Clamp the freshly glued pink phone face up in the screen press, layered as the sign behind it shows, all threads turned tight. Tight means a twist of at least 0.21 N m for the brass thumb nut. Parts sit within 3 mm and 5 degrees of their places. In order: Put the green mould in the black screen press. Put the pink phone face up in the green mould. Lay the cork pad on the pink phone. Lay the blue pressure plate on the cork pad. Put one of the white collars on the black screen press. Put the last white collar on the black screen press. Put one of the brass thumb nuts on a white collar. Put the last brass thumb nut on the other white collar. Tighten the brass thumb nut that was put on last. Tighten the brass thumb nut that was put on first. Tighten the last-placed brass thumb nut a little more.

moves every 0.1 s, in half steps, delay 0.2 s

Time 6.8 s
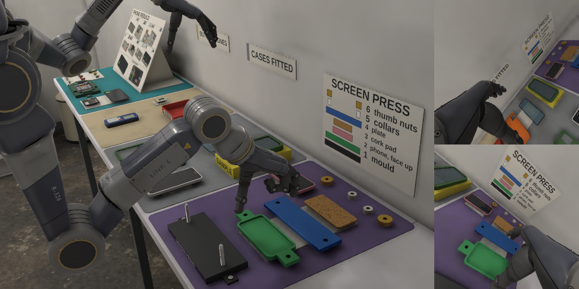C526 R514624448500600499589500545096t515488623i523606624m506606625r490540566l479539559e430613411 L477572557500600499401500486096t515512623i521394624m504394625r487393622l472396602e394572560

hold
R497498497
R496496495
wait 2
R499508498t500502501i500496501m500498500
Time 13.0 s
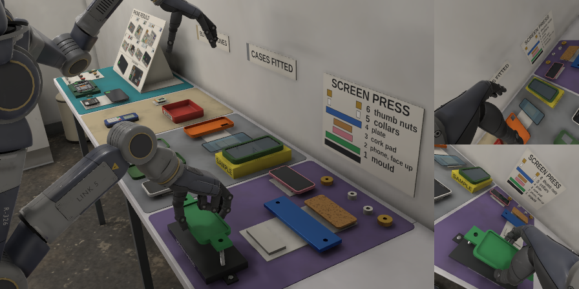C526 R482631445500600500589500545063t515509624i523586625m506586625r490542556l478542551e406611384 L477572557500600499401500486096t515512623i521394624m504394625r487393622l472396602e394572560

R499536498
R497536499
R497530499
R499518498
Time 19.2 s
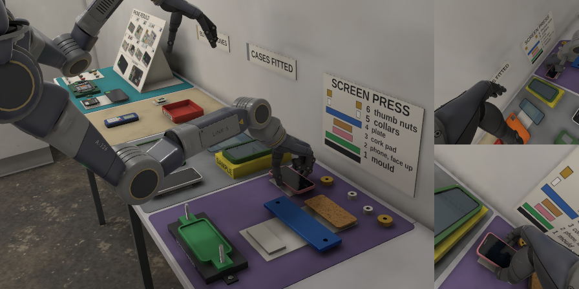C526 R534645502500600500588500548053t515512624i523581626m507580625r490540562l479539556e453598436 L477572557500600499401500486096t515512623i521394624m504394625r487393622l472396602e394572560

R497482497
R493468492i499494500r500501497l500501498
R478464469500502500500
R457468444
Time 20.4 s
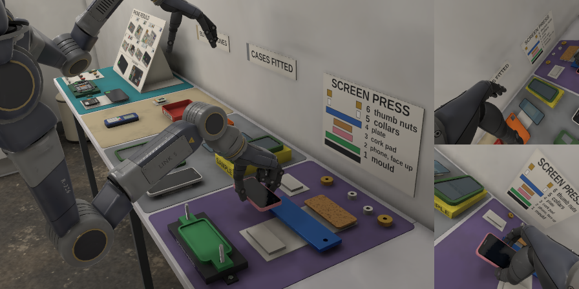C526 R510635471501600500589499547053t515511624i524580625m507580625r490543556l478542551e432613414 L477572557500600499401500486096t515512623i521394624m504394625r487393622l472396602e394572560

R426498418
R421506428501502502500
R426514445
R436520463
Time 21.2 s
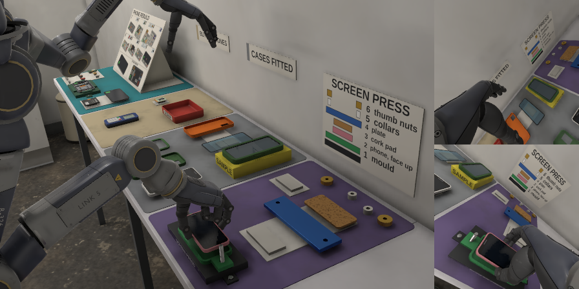C526 R482638446500600501589500545053t515511624i524580625m507580625r490543556l478542551e405610383 L477572557501600499401500486096t515512623i521394624m504394625r487393622l472396602e394572560

hold
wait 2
R499500498
R502504499
R502506499500498500500
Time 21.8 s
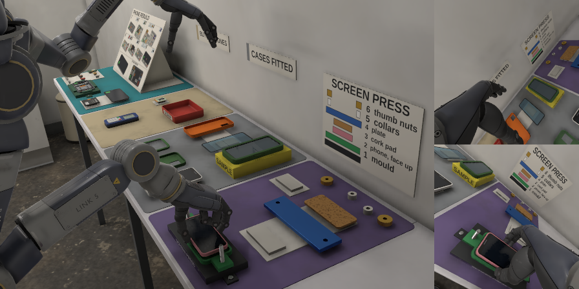C526 R482639445500600500589500545053t515511624i524580625m507580625r490543556l478542551e404610381 L477572557500600499401500486096t515512623i521394624m504394625r487393622l472396602e394572560

R499506498t500511499i500496500m499494499
Rt500504500i500499500m500498500
Rt500499500i500501500m500501500
Rt500498500i500502500m500502500
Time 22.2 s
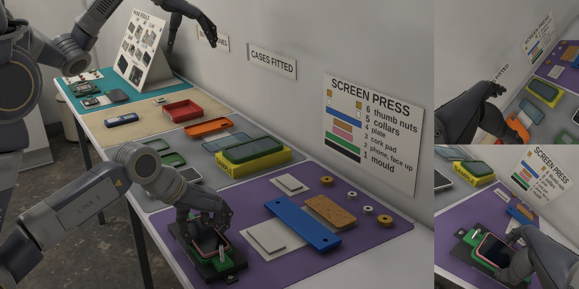C526 R482640446500600500589500546053t515511624i524580625m507580625r490543556l478542551e404610381 L477572557500600499401500486096t515512623i521394624m504394625r487393622l472396602e394572560

Rt500497500i500503500m500504500
Rt500496500i500504500m500505500
Ri500505500m500508500r500498504l500499502
Rt500498500m500505500r500499503l501498505
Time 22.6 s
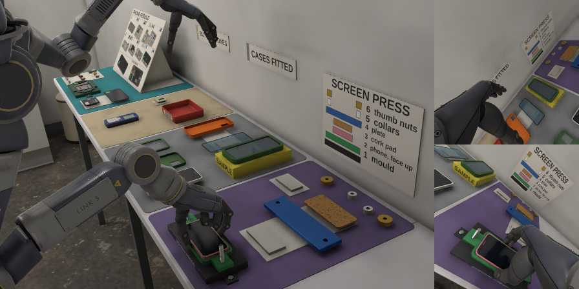C526 R482640445500600500589500546058t515509624i524582625m506581625r490543556l478542551e403610381 L477572557500600499401500486096t515512623i521394624m504394625r487393622l472396602e394572560

Rm500502500r500498506l500499504
Rr500499504
Rt500501500r500500504l500500502
Rr500500502
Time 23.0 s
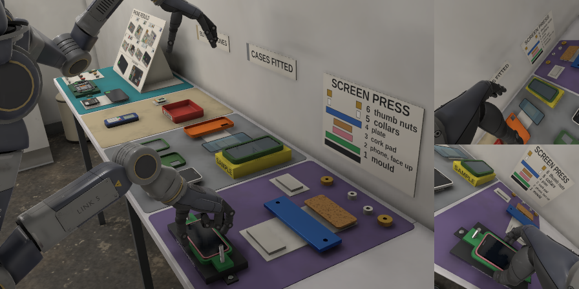C526 R482641445500600500589500546067t515506624i524587625m507588625r490542560l478540555e403610381 L477572557500600499401500486096t515512623i521394624m504394625r487393622l472396602e394572560

Rr500500502l500500502
Rr500500502
Rr500500502l501500501
R499496498r500499501
R499484498r500499501
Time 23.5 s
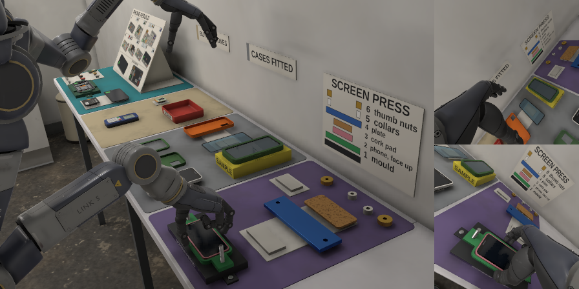C526 R482641445500600500589500546066t515506624i524587625m507588625r490541565l478540558e403610381 L477572557500600499401500486096t515512623i521394624m504394625r487393622l472396602e394572560

R504470501l500499501
R530468508t500505500i500498500m500498500r500500499
R560472517t500502500m500497500r500501500
R583484524t500504500i500497500r500500499
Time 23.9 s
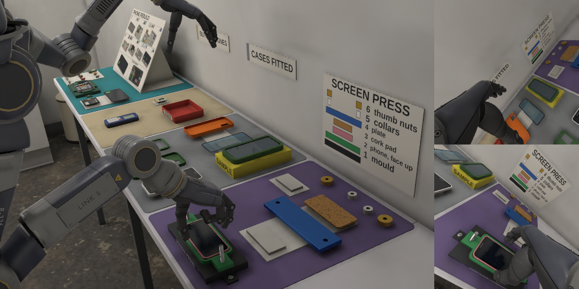C526 R483636446500600500589500546066t515506624i524587625m507588625r490540566l479539559e405610383 L477572557501600499401500486096t515512623i521394624m504394625r487393622l472396602e394572560

R597496528t500499500i500499500r500500501
R601500529500502500500
R601498529i500501500
R601498527
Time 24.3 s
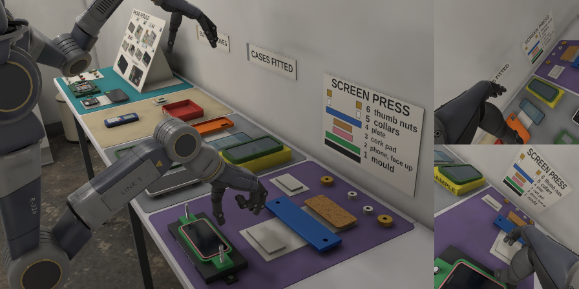C526 R503634452499600500589500546061t515509625i524584625m507585625r490540566l478539559e418615399 L478572557500600499401500486096t515512623i521394624m504394625r487393622l472396602e394572560

R599500528
R601500527e572474563
R601500527
R596500531
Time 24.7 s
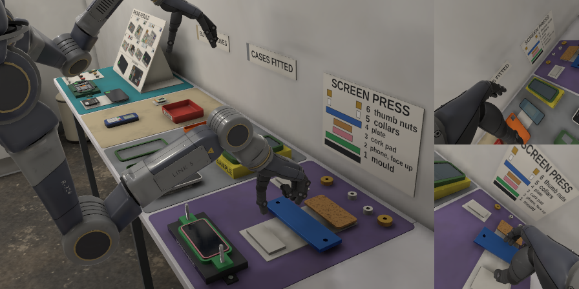C526 R525634459499600500589501545062t515508625i524585625m507585625r490540566l478539559e435612415 L477572557501600499401500486096t515512623i521394624m504394625r487393622l472396602e394572560

R590500526
R566500517
R540500508
R518500503
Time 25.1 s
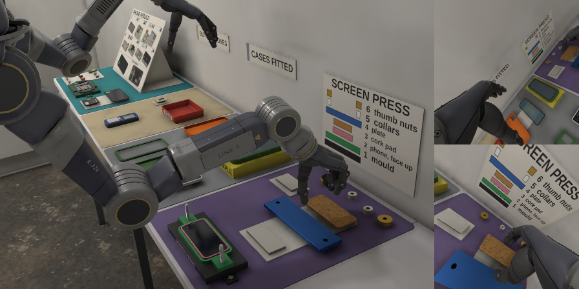C526 R546634465499600500589501545062t515508625i524585625m507585625r490540566l478539560e452604426 L477572557500600499401500486096t515512623i521394624m504394625r487393622l472396602e394572560

hold
R497500499
hold
hold
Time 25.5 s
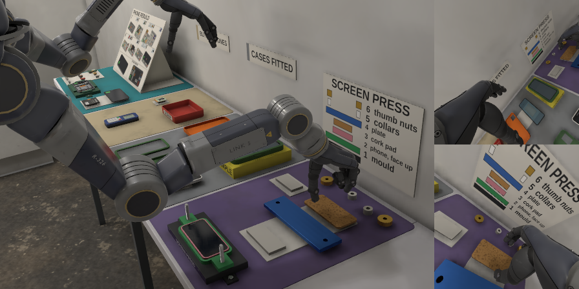C526 R550634466500600500589500545062t515508625i524585625m507585625r490540566l478539559e456601428 L477572557501600499401500486096t515512623i521394624m504394625r487393622l472396602e394572560

hold
R499514498
R499528498
R499538496
R497542497
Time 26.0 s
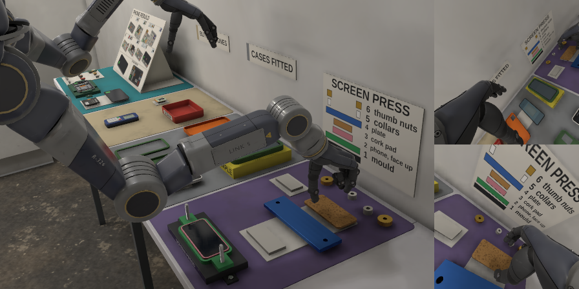C526 R550635466500600500589500545062t515508625i524585625m507585625r490540566l478539560e456601427 L477572557500600499401500486096t515512623i521394624m504394625r487393622l472396602e394572560

R497536499
R497524499
R499512498
hold
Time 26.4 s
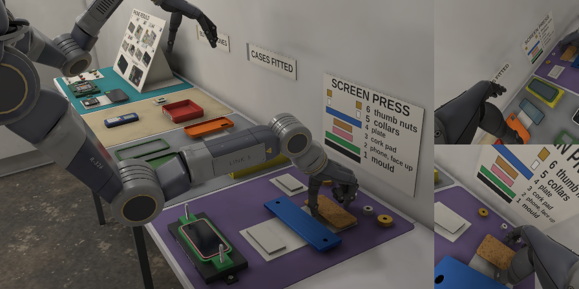C526 R550644466500600500589500545062t515508625i524585625m507585625r490540566l478539560e455602426 L477572557500600499401500486096t515512623i521394624m504394625r487393622l472396602e394572560

hold
Rt500504500i500496500m500496500
Rt500512500i500488500m500488500
Ri500488500m500488500
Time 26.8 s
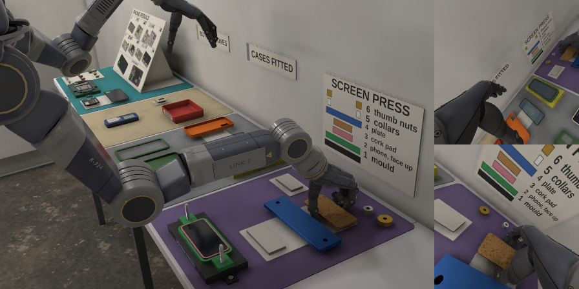C526 R550646466500600500589500545062t515508625i524585625m507585625r490540566l478539560e455602426 L477572557500600499401500486096t515512623i521394624m504394625r487393622l472396602e394572560

Rt500501500i499500500m499500500
Rt500506499i499501499m500501499r500500498l501500499
Rt501511499i499499500m500499499r500500497l501500497
Rt500509499i500497500m500496499r500500497
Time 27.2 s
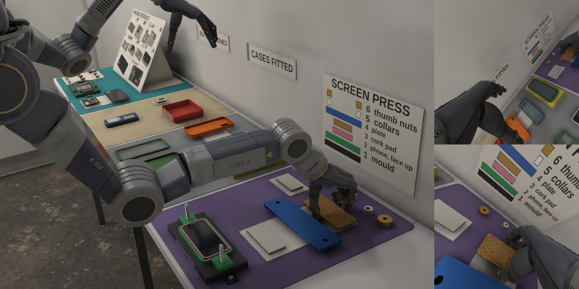C526 R550646466500600500589500545052t515512625i524579626m506579626r490540566l478539559e455602426 L477572557500600499401500486096t515512623i521394624m504394625r487393622l472396602e394572560

Rt500509499i500493500m500493499r500500497l501500497
Rr500500497
Rt500510499i500493499r500500497l501501498
Rr500500497l500500498
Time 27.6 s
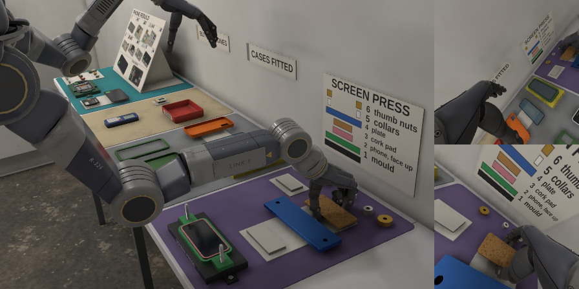C526 R550646466500600500589500545050t515514624i524579626m506579625r490540562l479539556e455602426 L477572557500600499401500486096t515512623i521394624m504394625r487393622l472396602e394572560

R497496499
R497484499t501511499i499495500r500501497l500500498
R492472496
R470466491
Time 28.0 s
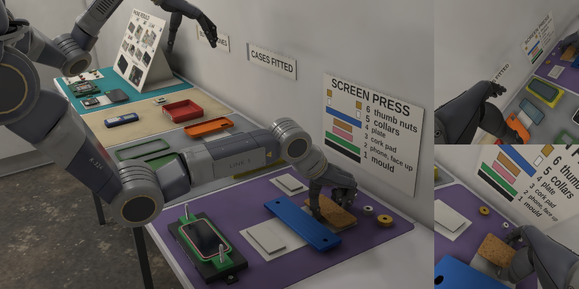C526 R550645466500600500589500545050t515514624i524578625m507579625r491540559l479539554e455602426 L477572557500600499401500486096t515512623i521394624m504394625r487393622l472396602e394572560

R443468484i500495499r499501499l500501499
R420476479
R408484474
R403488472r500501499l500501499
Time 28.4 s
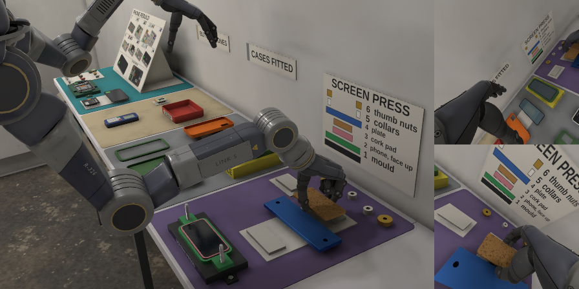C526 R541638464500600500589500545050t515514624i524579626m507579625r490541557l479540552e450605424 L477572557500600499401500486096t515512623i521394624m504394625r487393622l472396602e394572560

R402488474
R402490474
R402490474
R402490474
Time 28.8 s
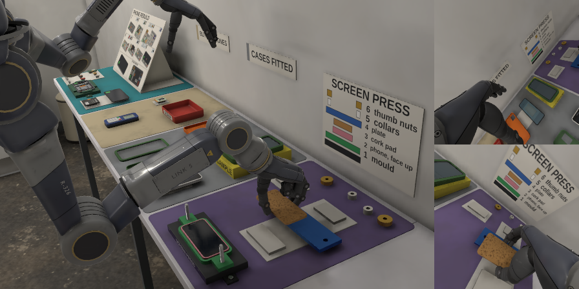C526 R520635458501600500589499545050t515514624i524579625m507579625r490542556l478541551e434612415 L477572557500600499401500486096t515512623i521394624m504394625r487393622l472396602e394572560

R401492472
R404498467
R407508464
R424516465
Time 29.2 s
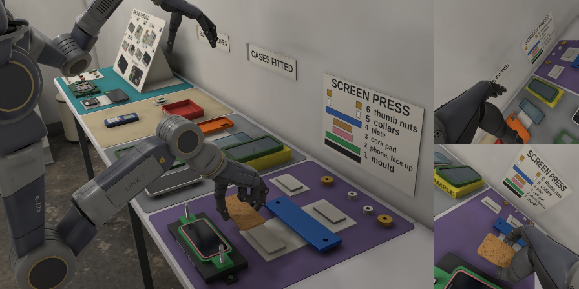C526 R498633453500600500589499545050t515514624i524579625m507579625r490542556l478541551e420615401 L477572557500600499401500486096t515512623i521394624m504394625r487393622l472396602e394572560

R443520472
R462522480
R479520488
R492512494
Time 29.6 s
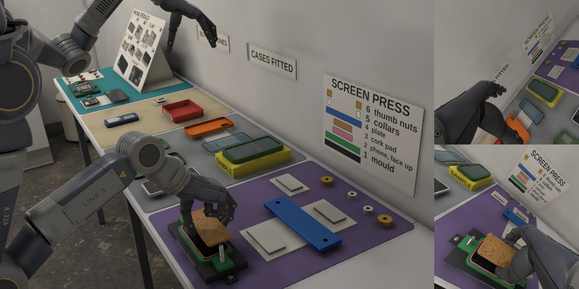C526 R483637446500600500589500545050t515514624i524579625m507579625r490542556l478541551e407611385 L477572557501600499401500486096t515512623i521394624m504394625r487393622l472396602e394572560

hold
hold
hold
hold
R500502500
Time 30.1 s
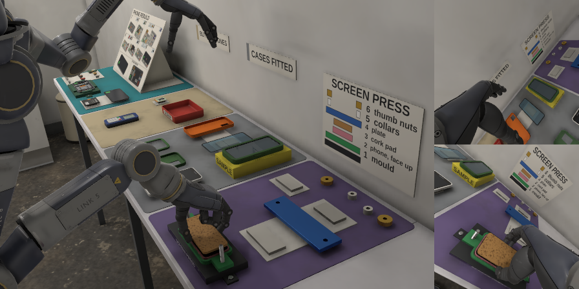C526 R482639445500600500589500545050t515514624i524579625m507579625r490542556l478541551e404610381 L477572557500600499401500486096t515512623i521394624m504394625r487393622l472396602e394572560

R500504500
R500506500
R499506498
hold
hold
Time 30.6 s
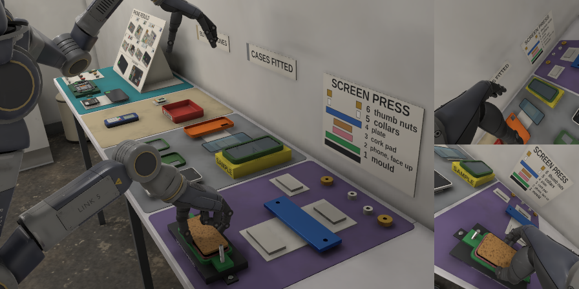C526 R482640446500600500589500545050t515514624i524579625m507579625r490542556l478541551e404610381 L477572557500600499401500486096t515512623i521394624m504394625r487393622l472396602e394572560

Rt501508499i499496500m500496499
Rt500503500i500499500m500499500
R497500499t500499500i500501500m500501500
Rt500498500i500502500m500502500
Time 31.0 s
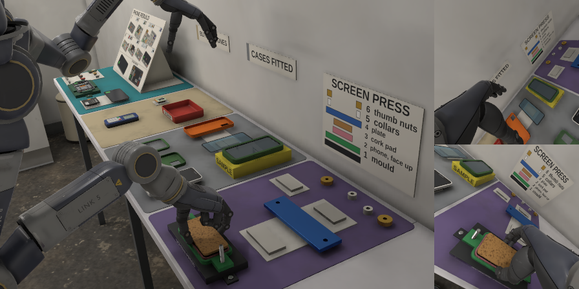C526 R482640445500600500589500545050t515514624i524579625m507579625r490542556l478541551e404610381 L477572557500600499401500486096t515512623i521394624m504394625r487393622l472396602e394572560

Rt500497500i500503500m500504500
Rt500496500i500504500m500505500
Ri500504500m500506500r500500503l500500503
Ri500503500r500499504l500499503
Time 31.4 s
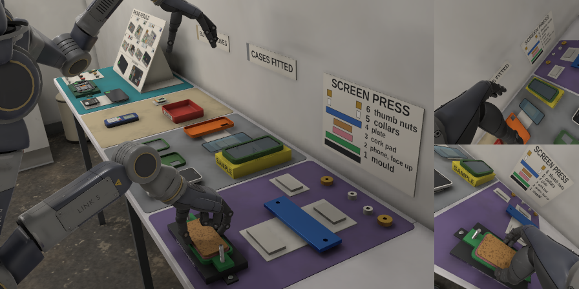C526 R482640446500600500589500545056t515511625i524582625m507581625r490542556l478541551e404610381 L477572557500600499401500486096t515512623i521394624m504394625r487393622l472396602e394572560

R499498498m500501500r500498507l501498506
R499486498l500499503
R504474499t500497500i500503500m500502500r500499505l500500503
R524468503r500500502l500500502
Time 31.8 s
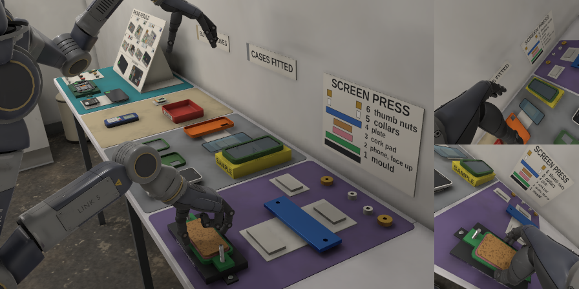C526 R482640445500600500589500545062t515508625i524585625m507586625r490540562l479540556e404610381 L477572557500600499401500486096t515512623i521394624m504394625r487393622l472396602e394572560

R547470510r500500502
R571482518
R588494519500498500500l501500501
R594498519
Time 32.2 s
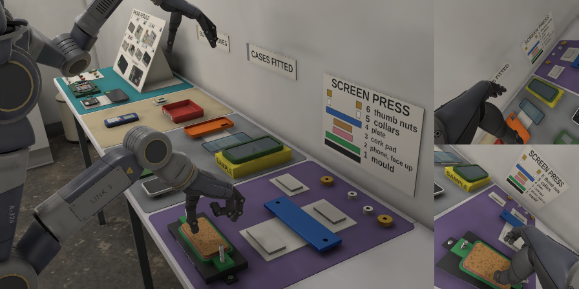C526 R489634447500600500589500545067t515506625i524588626m507588625r490540566l478539558e409612388 L477572557501600499401500486096t515512623i521394624m504394625r487393622l472396602e394572560

R592500519
R592500519
R592498519499498498500
R588498519e565482561
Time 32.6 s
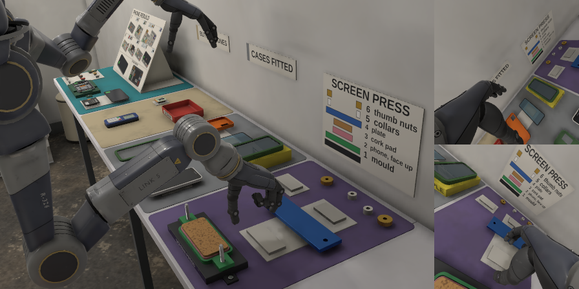C526 R510634452499600500589501546067t515505625i524588626m507588625r490540566l479539559e424615405 L477572557500600499401500486096t515512623i521394624m504394625r487393622l472396602e394572560

R579500517
R557500514
R535498506
R515498502
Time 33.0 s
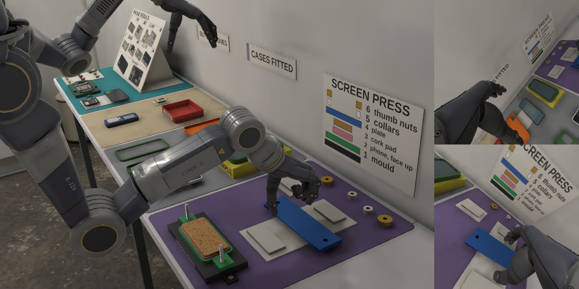C526 R529634457499600500588501547067t515505625i524588626m507588625r490540566l479539559e438611418 L477572557500600499401500486096t515512623i521394624m504394625r487393622l472396602e394572560

hold
hold
hold
hold
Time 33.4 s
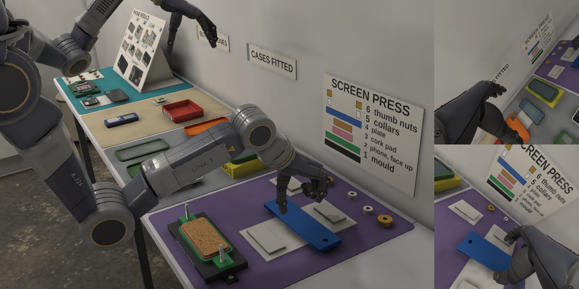C526 R533634457500600500588500547067t515505625i524588626m507588625r490540566l479539559e442609420 L477572557501600499401500486096t515512623i521394624m504394625r487393622l472396602e394572560

R499514498
R499528496
R499538496
R499540498
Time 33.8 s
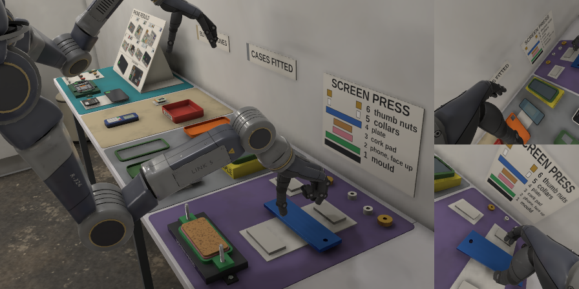C526 R533636457500600500588500547067t515505625i524588626m507588625r490540566l479539559e441610420 L477572557500600499401500486096t515512623i521394624m504394625r487393622l472396602e394572560

R497536499
R497524497
R497512499
R499502498
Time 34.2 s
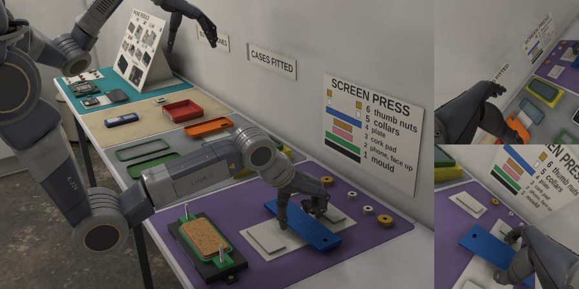C526 R532644457500600500588500547067t515505625i524588626m507588625r490540566l479539559e439610418 L477572557500600499401500486096t515512623i521394624m504394625r487393622l472396602e394572560

hold
Rt500504500i500496500m500496500
Rt500511500i500488500m500488500
Rt500511500m500488500
Rt500511500i500494500m500494500
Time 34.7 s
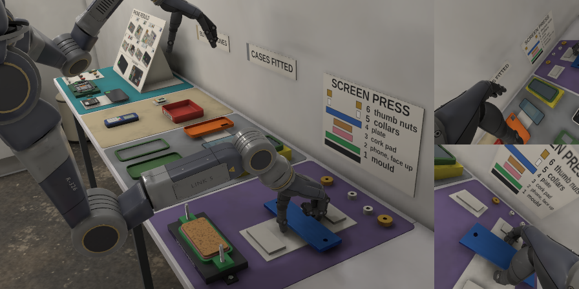C526 R532645457500600500588500547066t515506625i524587626m507587625r490540566l479539559e439611418 L477572557500600499401500486096t515512623i521394624m504394625r487393622l472396602e394572560

Rt500503500i499499500m500500499
Rt501512498i499495499m499496498r500500497l500500498
Rt501520497i499491499m499491498
Rt501521496i499490498m499490498r500500497l500500497
Rt501522496i499487498m500488498r500500497
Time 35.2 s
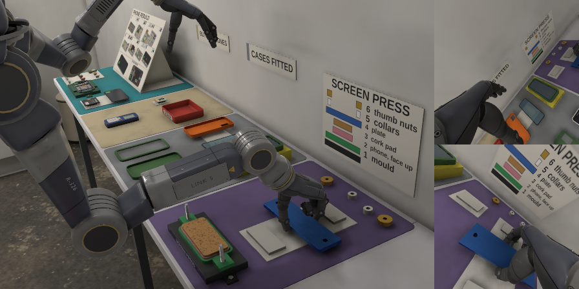C526 R532645457500600500588500547052t515513624i524580626m506580625r490540565l479540558e439611418 L477572557500600499401500486096t515512623i521394624m504394625r487393622l472396602e394572560

Rr500500497l501501498
Rr500500497l501501498
Rr500500497l500501498
hold
R497496499r500501497l500500498
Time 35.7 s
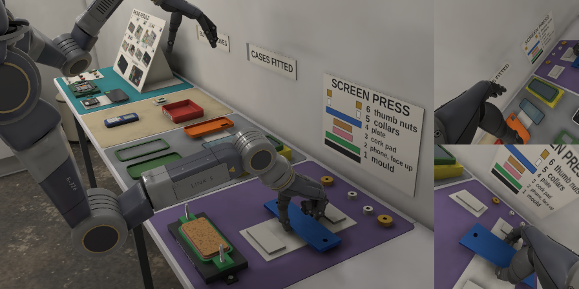C526 R532645457500600500588500547051t515513624i524579625m506579625r490540561l479540555e439611418 L477572557500600499401500486096t515512623i521394624m504394625r487393622l472396602e394572560

R497486499
R495472497
R475460493r499501499l500501499
R450454486
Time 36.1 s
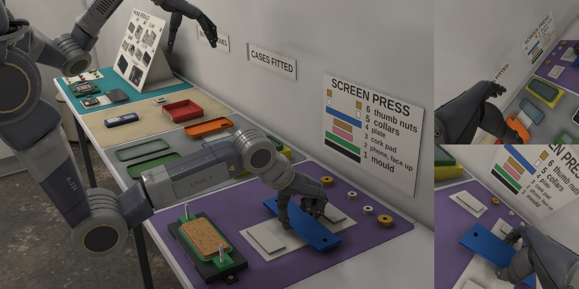C526 R532644457500600500588500547051t515513624i524579625m506579625r490541557l479541552e439611418 L477572557500600499401500486096t515512623i521394624m504394625r487393622l472396602e394572560

R425460482
R411468477500502500500r500502499
R405472477
R405474477501502502500
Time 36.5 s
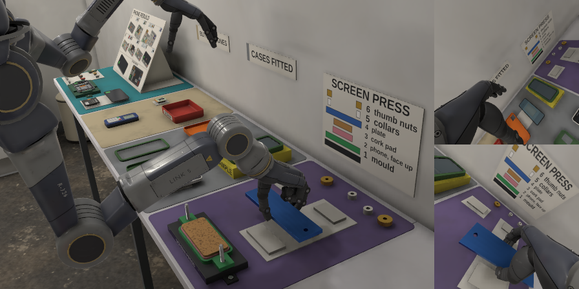C526 R520635454500600500588500547051t515513624i524579625m506579625r490542556l478542551e433613414 L477572557500600499401500486096t515512623i521394624m504394625r487393622l472396602e394572560

R404480475501502502500
R404486475
R409494476
R416502478500502500500
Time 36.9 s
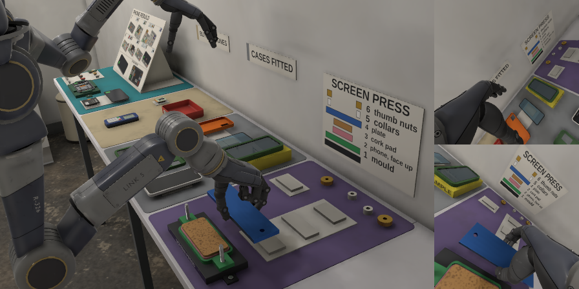C526 R499630449500600500589500545051t515513624i524579625m506579625r490543556l478542551e420615401 L477572557500600499401500486096t515512623i521394624m504394625r487393622l472396602e394572560

R436504484
R461502489
R484500495
hold
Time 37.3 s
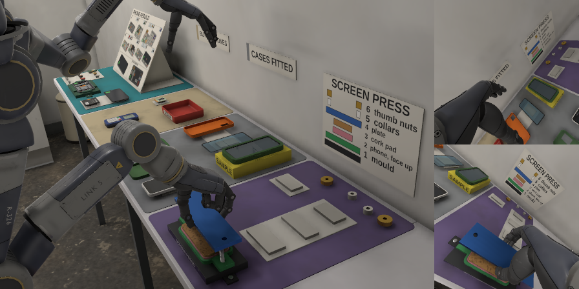C526 R483630446501600500590499544051t515513624i524579625m506579625r490543556l478542551e408612386 L477572557501600499401500486096t515512623i521394624m504394625r487393622l472396602e394572560

hold
hold
R497498499
hold
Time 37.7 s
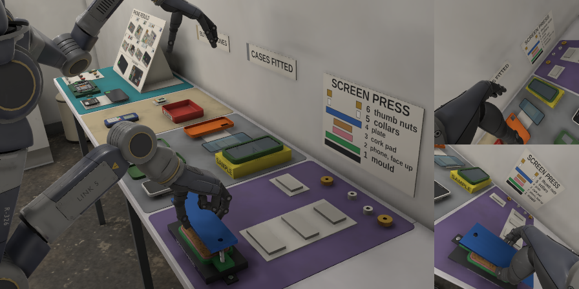C526 R482631445500600500590500545051t515513624i524579625m506579625r490543556l478542551e407611384 L478572557500600499401500486096t515512623i521394624m504394625r487393622l472396602e394572560

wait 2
R499500498
R500502500
R497508499
R497516499
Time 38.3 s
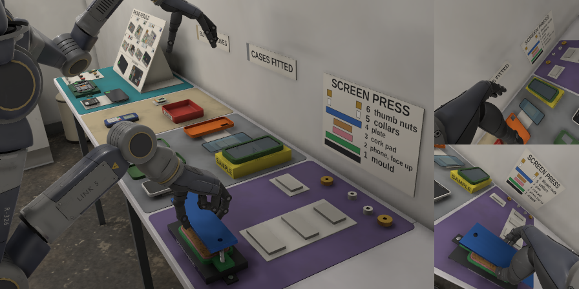C526 R482631445500600500590500545051t515513624i524579625m506579625r490543556l478542551e407611384 L477572557500600499401500486096t515512623i521394624m504394625r487393622l472396602e394572560

R497526499
R499532498
R499526498
R497518499
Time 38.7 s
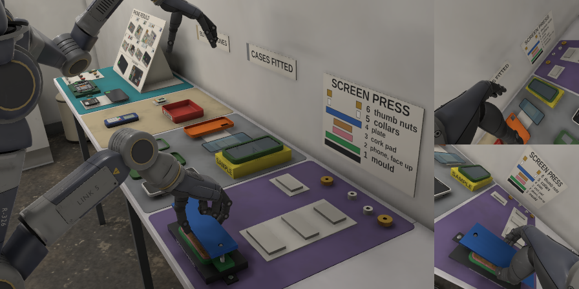C526 R482635446500600500589500545051t515513624i524579625m506579625r490543556l478542551e406610382 L477572557500600499401500486096t515512623i521394624m504394625r487393622l472396602e394572560

R497508499
hold
hold
R499500498t500511499i500494500m500494499
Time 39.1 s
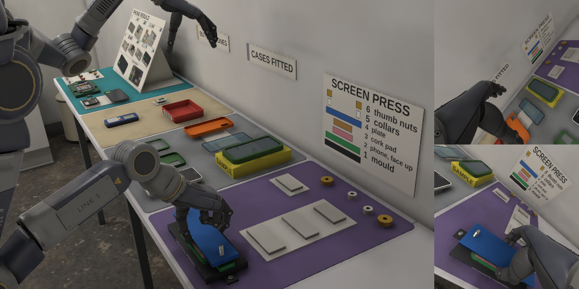C526 R482640446500600500590500545051t515513624i524579625m506579625r490543556l478542551e405610381 L477572557500600499401500486096t515512623i521394624m504394625r487393622l472396602e394572560

Rt501500500i500499500m500499500
Rt500499500i500502500m500502500
Rt500498500i500503500m500503500
Rt500497500i500504500m500504500
Rt500495500i500505500m500505500r500499502l500499501
Rt500497500r500497503l500500503
Rr500498506l500499503
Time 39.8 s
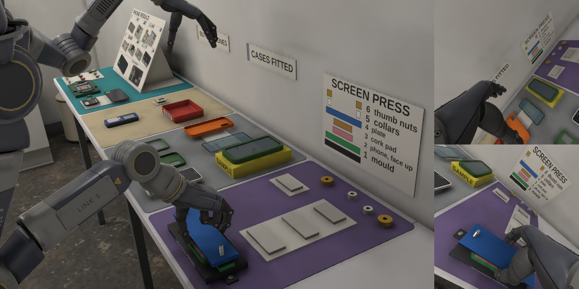C526 R482640446500600500590500545059t515509624i524583626m507583625r490543556l478542551e405610381 L477572557500600499401500486096t515512623i521394624m504394625r487393622l472396602e394572560

R497494499r500499504l501497504
R497482499l501498504
R499472498r500500502l501499503
R499470498r500500502
